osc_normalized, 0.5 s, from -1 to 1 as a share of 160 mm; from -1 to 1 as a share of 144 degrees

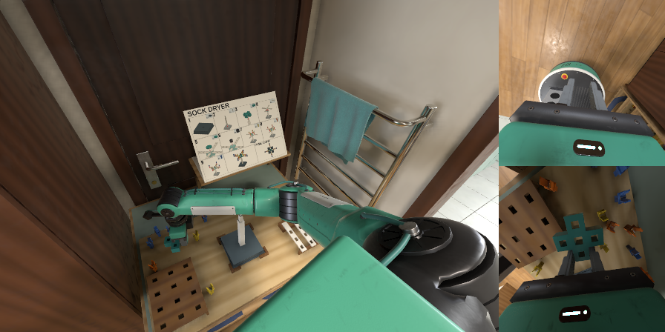R 599 -120 927, 1 1 -100, 89 -46 0, 27. L 5 402 704, 0 0 -100, 100 3 0, 30. Base. Head -38 42. Camera 119 -51 1658, 59 -46 -66, -61 -79 0

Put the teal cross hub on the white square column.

[-0.210, -0.422, 0.675, -0.002, 0.003, -0.231, 0.71, -0.001, -0.002, 0.001, 0.000, 0.000, 0.000, 0.45, 0.000, 0.000, 0.000, 0.000, 0.000]
